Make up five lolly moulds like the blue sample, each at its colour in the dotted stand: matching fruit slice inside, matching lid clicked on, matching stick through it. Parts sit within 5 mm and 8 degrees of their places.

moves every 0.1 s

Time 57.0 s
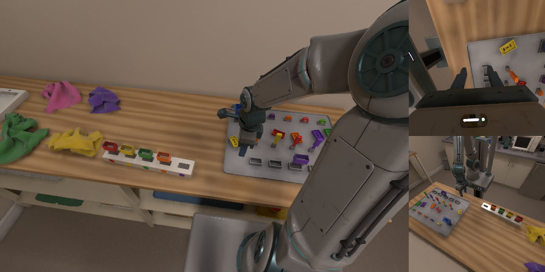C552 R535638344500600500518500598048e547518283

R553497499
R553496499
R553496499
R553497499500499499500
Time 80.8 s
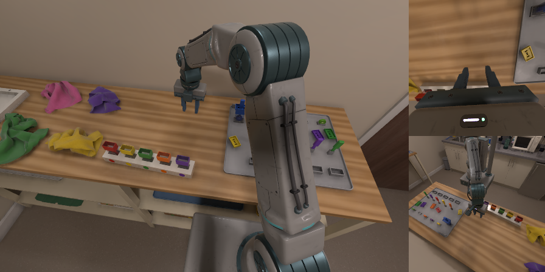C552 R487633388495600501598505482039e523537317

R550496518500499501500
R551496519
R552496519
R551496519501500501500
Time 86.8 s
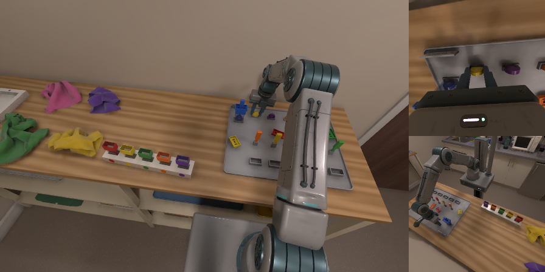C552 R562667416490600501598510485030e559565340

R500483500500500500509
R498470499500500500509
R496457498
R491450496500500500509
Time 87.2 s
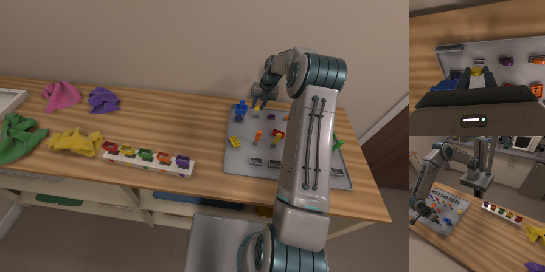C552 R562655416491600502598510485030e558559336

R485449494
R476452490499500499500
R468458486499501499500
R460469482500501499509
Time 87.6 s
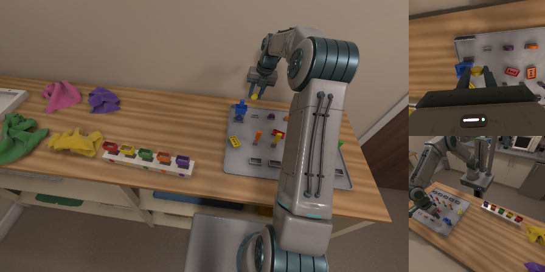C552 R552634411492600501598508484030e552547328

R454479479
R451489478499500499500
R450496478499501499500
R449500478
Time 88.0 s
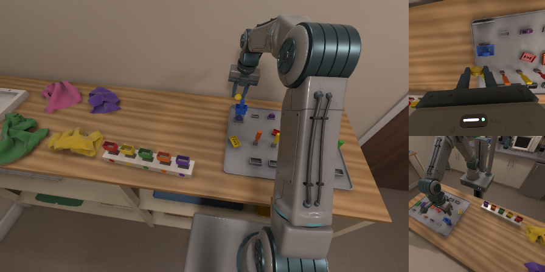C552 R531629402493600501598507483030e542538321

R449501477500500499500
R449502476
R449502477499501499500
R449502477499501499500
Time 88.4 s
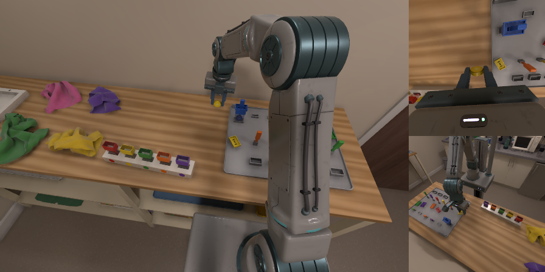C552 R509630392495600501598505482030e532534315

R449502477
R449502477500500499500
R449502477
R448502477
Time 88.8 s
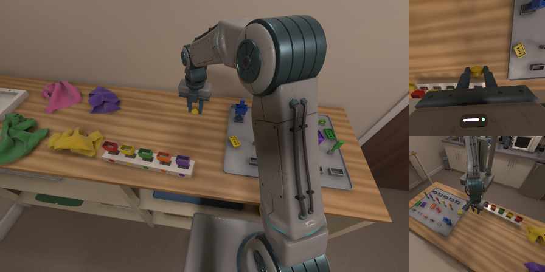C552 R487631382496600501598504482030e523533312

R449502477500501499500
R449502477
R449502477
R449502477499501499500
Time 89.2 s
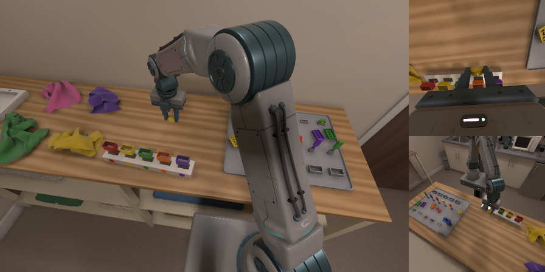C552 R464631372498600501598503481030e512534309

R450502477
R449503477e476510499
R449503477500500499500e475512499
R449505477
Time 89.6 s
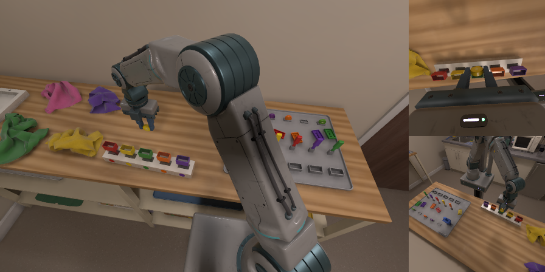C552 R442633362499600500598501480030e501539308

R450507477
R457512480
R467516485
R482519492500501500500
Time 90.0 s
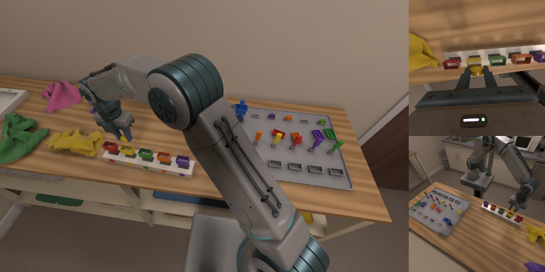C552 R424637354500600500598500480030e489546307

R494518497
R500513500
R501507500
R501503500
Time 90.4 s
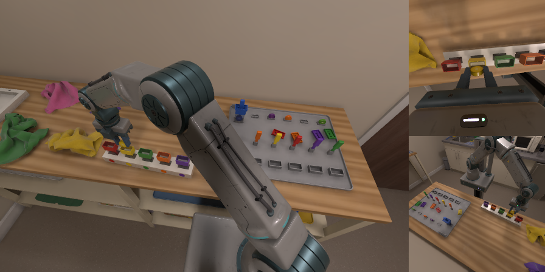C552 R422643353500600500598500479030e487548308

hold
R500500500
hold
R500500499
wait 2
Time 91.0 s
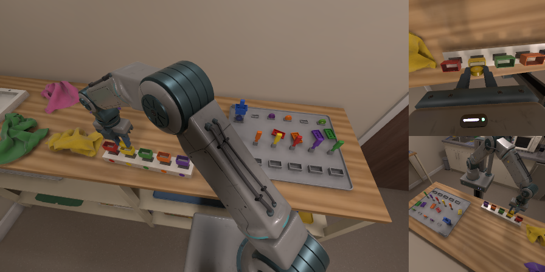C552 R422644353500600500598500479030e487548308

hold
R501506501
R502512501
R502513500
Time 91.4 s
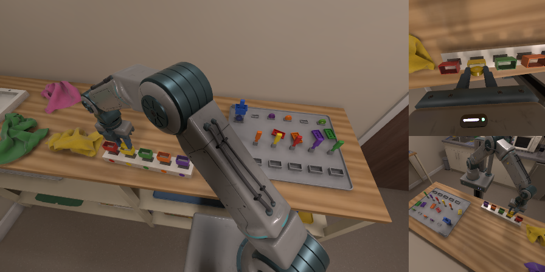C552 R422647353500600500598500479030e487549308

R501510500
R500506500
hold
hold
hold
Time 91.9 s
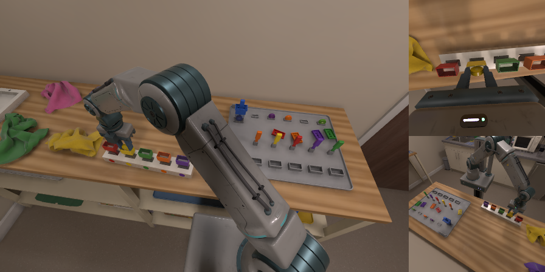C552 R422649353500600500598500479030e486550309

R500500500500500500510
R500500500500500500509
hold
hold
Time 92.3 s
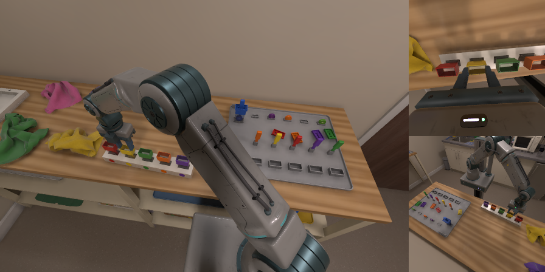C552 R422649353500600500598500479039e486550309

hold
hold
R500492500
R503484500
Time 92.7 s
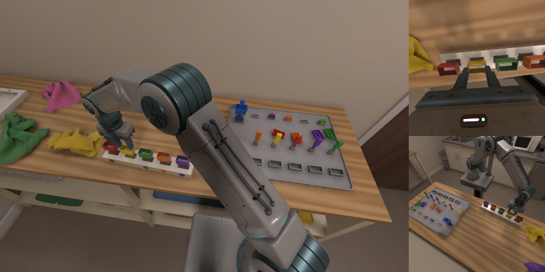C552 R422647353500600500598500479039e486550309

R518481504
R536484508
R548489512500500500500
R553494512
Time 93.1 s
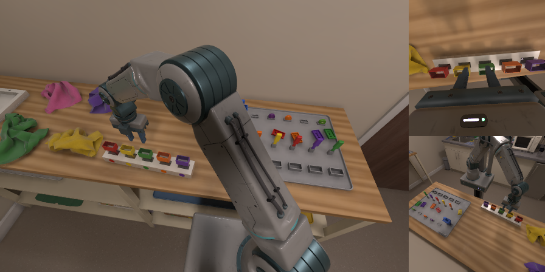C552 R438641357500600501598500480039e495542308

R555498512501499499500
R555500513502499499500
R555501513
R555501513501500500500
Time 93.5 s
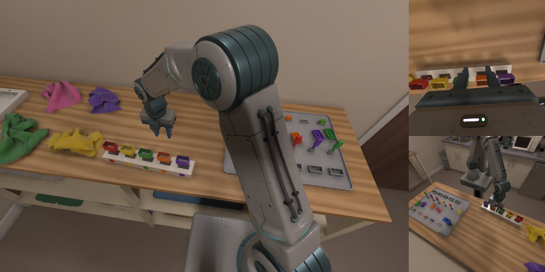C552 R462642362500600503598500481039e508534307

R555501513502500499500
R555501513
R555502513501500499500
R555502513501500500500
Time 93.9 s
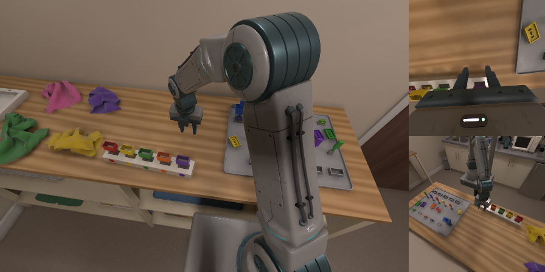C552 R486642368501600505598500481039e519530306

R555501513502500500500
R555501512502499499500
R555501513502499499500
R555502513
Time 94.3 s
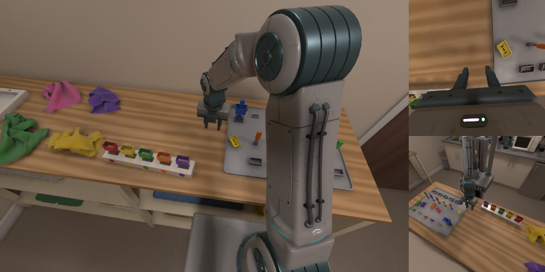C552 R510643374501600508598500482039e529528306

R555502513501500500500
R554502513502500499500
R554502512502500499500
R555502512
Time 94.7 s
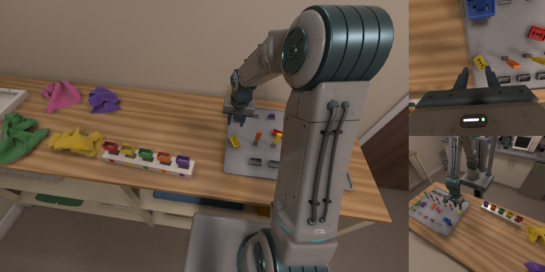C552 R533644379502600510598500482039e538528308

R556501513502500500500
R555501513
R554501513502499499500
R554502513502499499500
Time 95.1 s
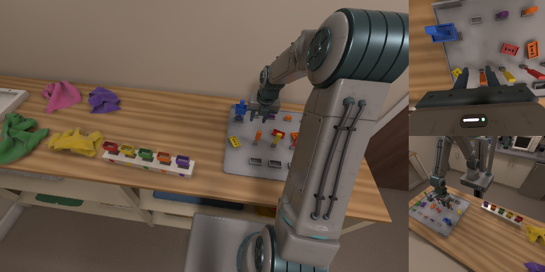C552 R557645385502599512599500483039e549530310

R555502513
R555502513502500499500
R555502513502500499500
R554502512502500500500
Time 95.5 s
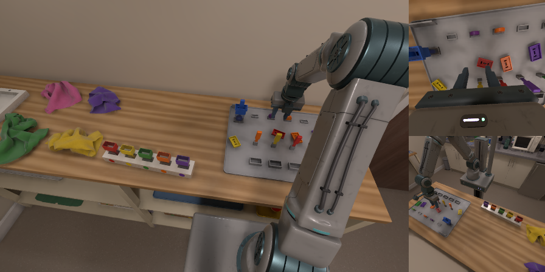C552 R581645390503599514599500483039e560535314

R554502512502500500500
R555502513502499499500
R555502513502499499500
R554502513
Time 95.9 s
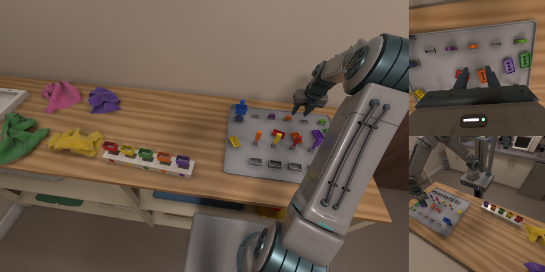C552 R605646396503599517599500484039e573542317

R554502513502500500500
R554503513
R555505512502500499500
R553507512
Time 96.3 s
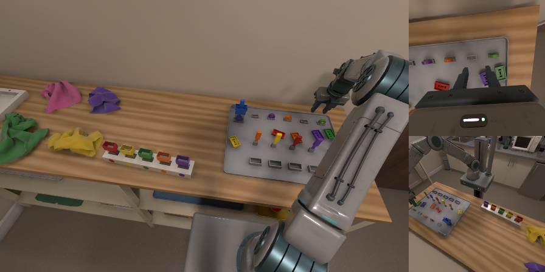C552 R628648401503598519599500484039e585553320

R546512511
R537517509
R522520505
R507520502
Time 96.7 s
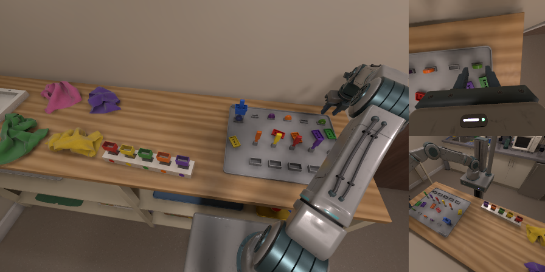C552 R642655404503598519599500484039e594567324

R500514500
R499508500
R500503500
hold
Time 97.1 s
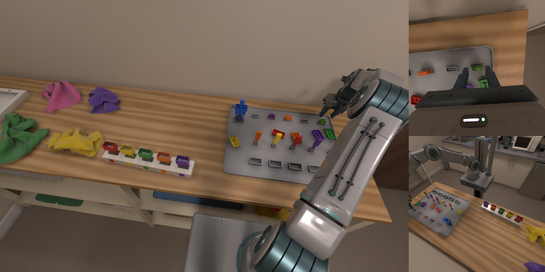C552 R642658404503598519599500484039e595569325

hold
hold
R500506500
R500513500
R500519500500499500500
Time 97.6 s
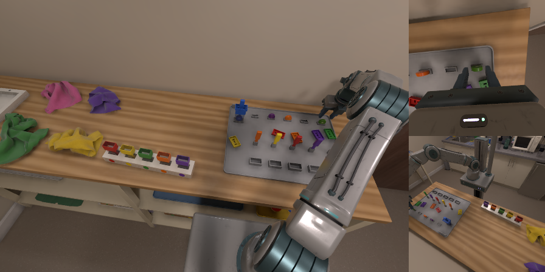C552 R642661404503598519599500484039e595571325

R500521499
R499517499
R500511500
R500505500
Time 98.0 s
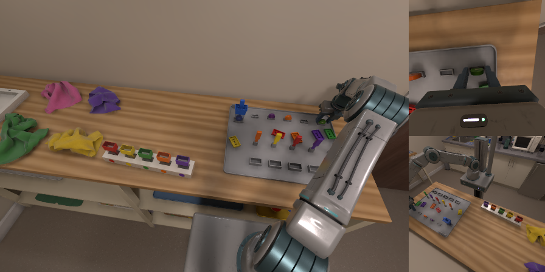C552 R642668404503598519599500485039e596574327

hold
hold
R500500500500500500497
R500500500500500500496
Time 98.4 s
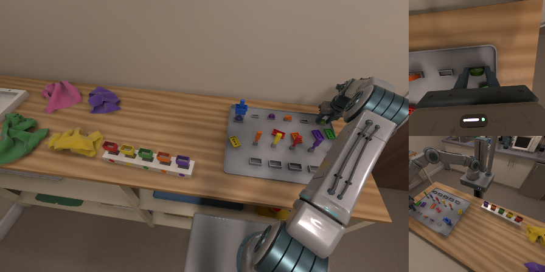C552 R642669404503598519599500485035e596574327

hold
R500499500500500500497
hold
R500500500500500500497
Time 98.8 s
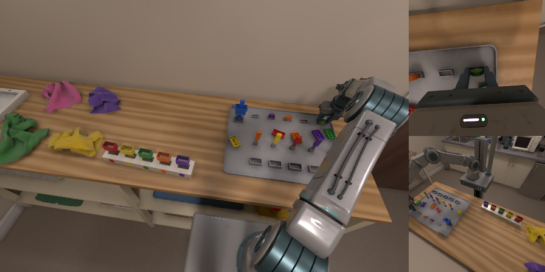C552 R642668404503598519599500485031e596574327

hold
hold
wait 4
R499497500
R499494500
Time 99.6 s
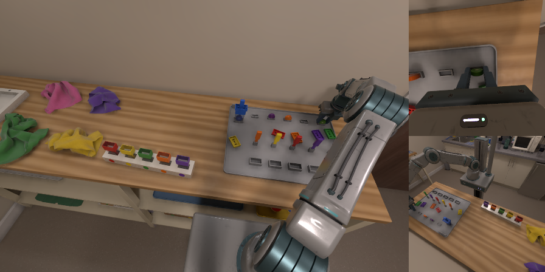C552 R641668404503598519599500485030e596574326

R500489500
R499484499
R490474497
R479466495
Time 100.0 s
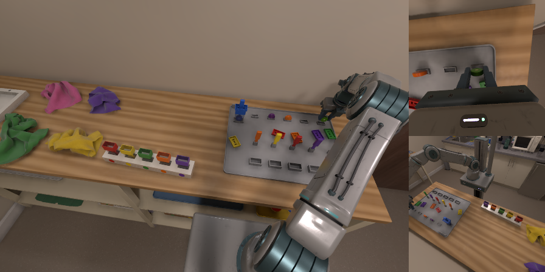C552 R640661403503598519599500485030e594569325

R465467491
R454476488
R449484486500501500500
R447489485
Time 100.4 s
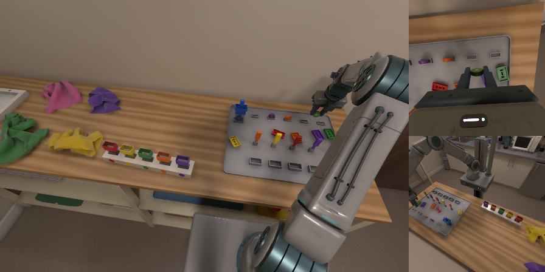C552 R622650399504598520599499485030e583551320

R446492485
R446494485
R446495485e475477488
R446495485500501501500
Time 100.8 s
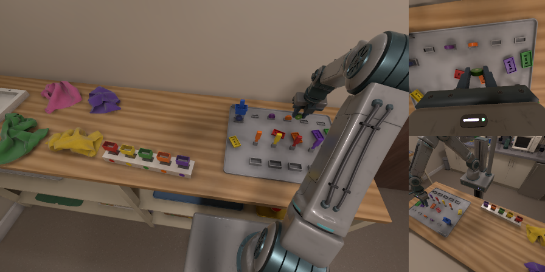C552 R598647392504598520599499484030e571539314

R446495485
R445495486
R446495486
R447495485
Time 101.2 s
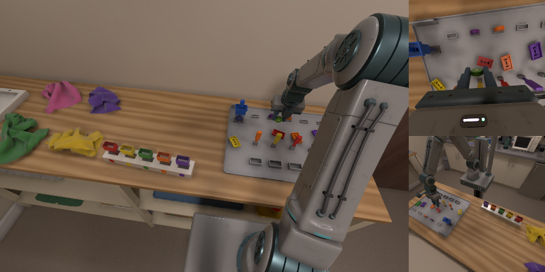C552 R574645386504598520599500483030e559531309

R446495485499501500500
R445495485
R446495486
R446495485
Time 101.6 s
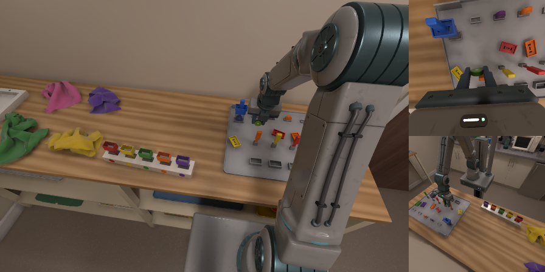C552 R551643380504598520598499482030e546526304

R446495485
R446495486
R446495485500501501500
R445495485
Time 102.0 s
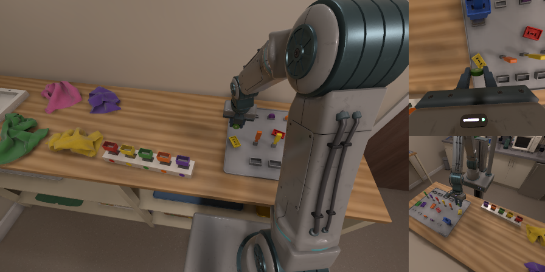C552 R527641373504598520598500482030e535524299

R445495485
R446496486
R446496486
R446495485
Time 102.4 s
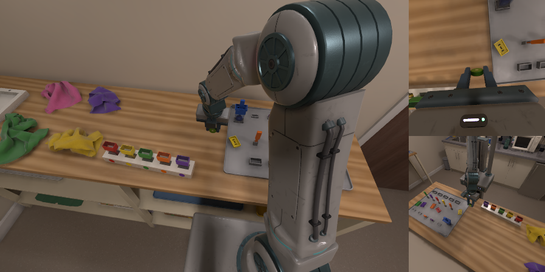C552 R504639367504598520598500481030e526523296

R446495485499501500500
R446496485
R446496486
R446496485
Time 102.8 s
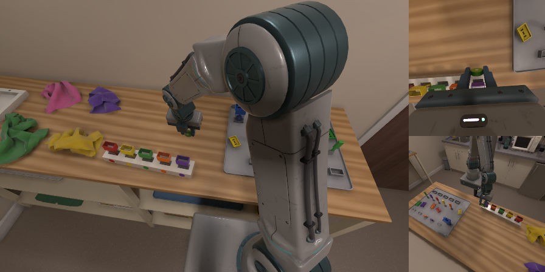C552 R480637361504598519598500480030e516524294

R446496485
R445497485e479509502
R445498485
R448500486
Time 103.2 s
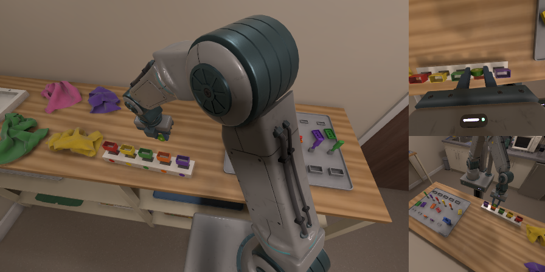C552 R456636354504598519598500480030e507528294

R454506487
R463512490
R479516495
R493517498
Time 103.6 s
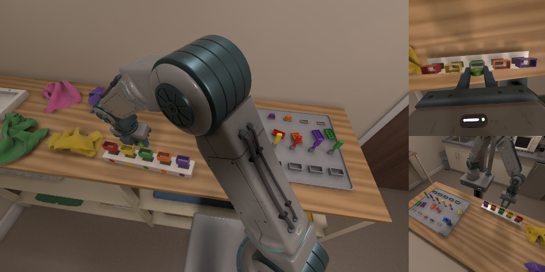C552 R441640350504598519598500480030e497534296

R500513499
R501507500
R501503500
R501502500500501500500
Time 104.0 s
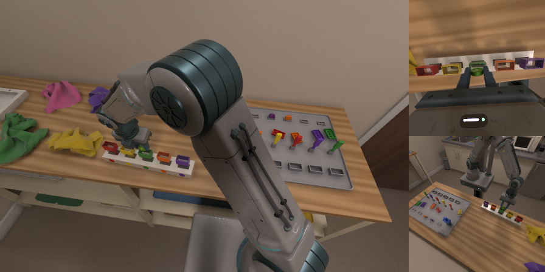C552 R441644350504598519598500480030e495535297

hold
hold
hold
R501505501
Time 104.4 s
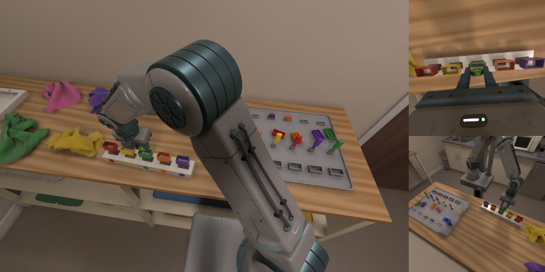C552 R441644350504598519598500479030e495535297

R502510501
R502511501
R501509500
hold
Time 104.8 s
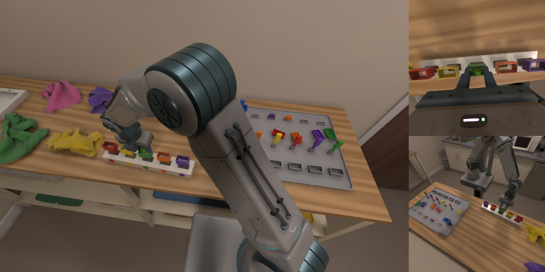C552 R441649350504598519598500479030e493537298

R500502500
hold
hold
R500500500500500500510
hold
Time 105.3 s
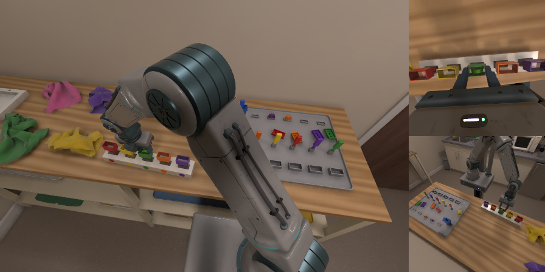C552 R441649350504598519598500479040e493537298

hold
hold
hold
hold
R500492500
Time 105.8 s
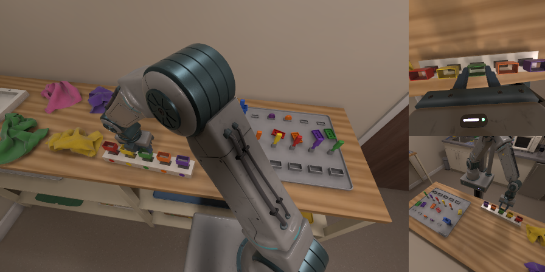C552 R441649350504598519598500479040e493537298

R503484501
R517481506
R533484512
R545490517499500500500
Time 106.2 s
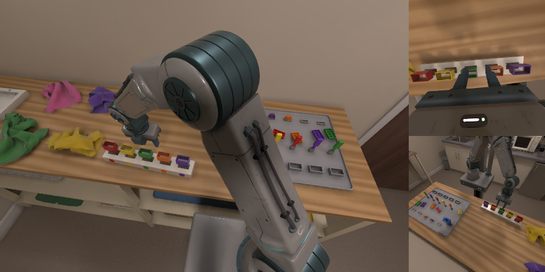C552 R451642354504598519598500480040e500533297

R550495519
R551499519498499500500
R551501519498499501500
R552502519498500501500
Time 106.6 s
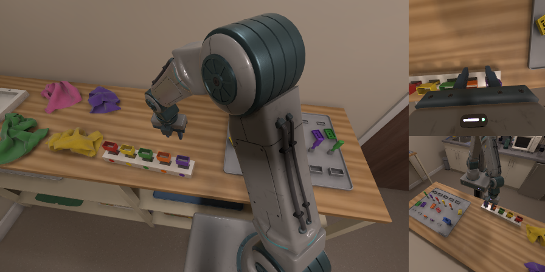C552 R473642362503599517598500481040e511528299

R552502519498500500500
R551502519498499500500
R551502519498499500500
R552502519498500500500
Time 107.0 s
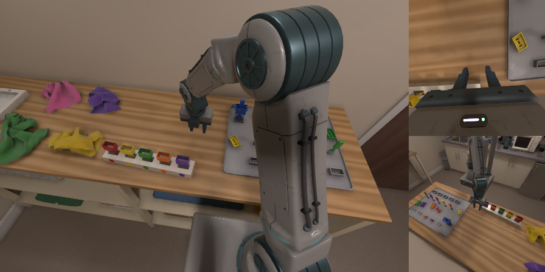C552 R495643370502599513598500482040e522527303

R551502519498500500500
R551502519498500500500
R551502519498499500500
R552503519498499500500
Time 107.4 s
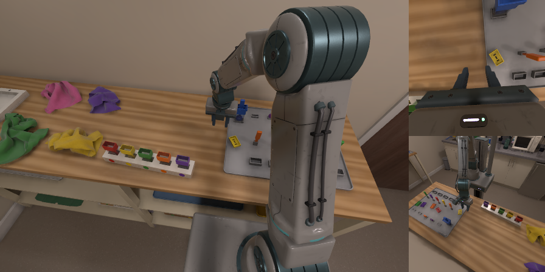C552 R517644378502599510598500483040e532528307

R552503519498500500500
R551503519498500500500
R551502519
R551502519499500501500
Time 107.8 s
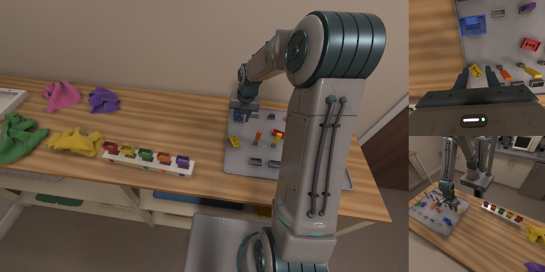C552 R539645387501600508598500483040e542532313

R552503519498499501500
R552503519498499500500
R551503519498500500500
R550502519498500500500
